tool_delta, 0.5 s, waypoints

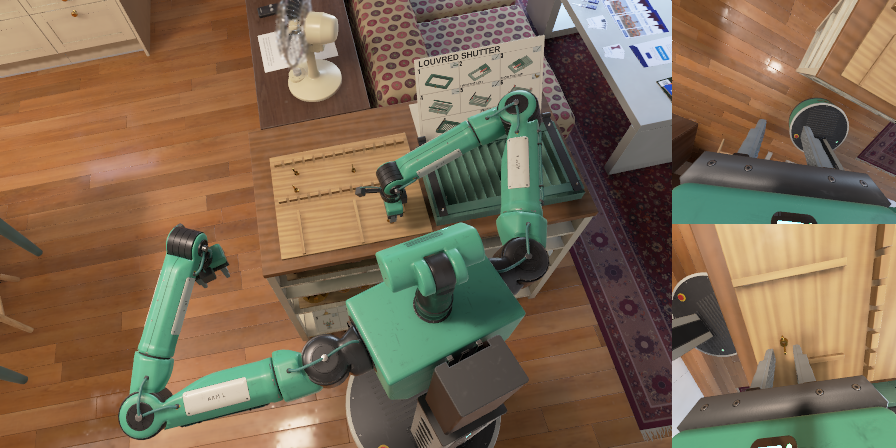R 36 1441 779, 0 100 0, -16 0 99, 27. L -438 1235 502, 0 100 0, 90 0 43, 52. Base. Camera 1504, -9 88 46, 100 10 0

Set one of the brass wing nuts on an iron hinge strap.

R512498500500500498500 L500500500 B501499489
